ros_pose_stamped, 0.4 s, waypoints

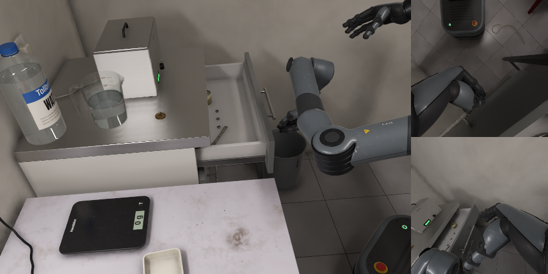R 461 -29 298, 46 70 -54, 75 -63 -18, 96, tips 17 -13 122, 29 106 124, 6 107 125, -18 107 121. L 558 200 24, 64 51 -57, 45 36 82, 0, tips 17 -41 123, 24 -52 125, 6 -51 124, -13 -51 121. Camera 66 1024 768, 56 -53 -63, -73 -68 -8
right_pose: {position: {x: 0.4612, y: -0.0295, z: 0.2981}, orientation: {x: -0.813, y: -0.330, z: -0.396, w: 0.273}}
right_gripper: {position: 0.0960}
right_thumb: {thumb_x: 0.0168, thumb_y: -0.0127, thumb_z: 0.1219}
right_index: {index_x: 0.0291, index_y: 0.1059, index_z: 0.1235}
right_middle: {middle_x: 0.0056, middle_y: 0.1070, middle_z: 0.1246}
right_ring: {ring_x: -0.0180, ring_y: 0.1068, ring_z: 0.1211}
left_pose: {position: {x: 0.5581, y: 0.1997, z: 0.0238}, orientation: {x: 0.386, y: 0.798, z: 0.416, w: 0.203}}
left_gripper: {position: 0.0000}
left_thumb: {thumb_x: 0.0165, thumb_y: -0.0406, thumb_z: 0.1230}
left_index: {index_x: 0.0239, index_y: -0.0518, index_z: 0.1246}
left_middle: {middle_x: 0.0056, middle_y: -0.0505, middle_z: 0.1245}
left_ring: {ring_x: -0.0130, ring_y: -0.0514, ring_z: 0.1207}

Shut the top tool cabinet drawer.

right_pose: {position: {x: 0.4611, y: -0.0296, z: 0.2982}, orientation: {x: -0.813, y: -0.330, z: -0.396, w: 0.273}}
left_pose: {position: {x: 0.5765, y: 0.2211, z: 0.0029}, orientation: {x: 0.387, y: 0.798, z: 0.415, w: 0.204}}
left_thumb: {thumb_x: 0.0174, thumb_y: -0.0437, thumb_z: 0.1220}
left_index: {index_x: 0.0239, index_y: -0.0494, index_z: 0.1235}
left_middle: {middle_x: 0.0056, middle_y: -0.0498, middle_z: 0.1242}
left_ring: {ring_x: -0.0134, ring_y: -0.0513, ring_z: 0.1208}
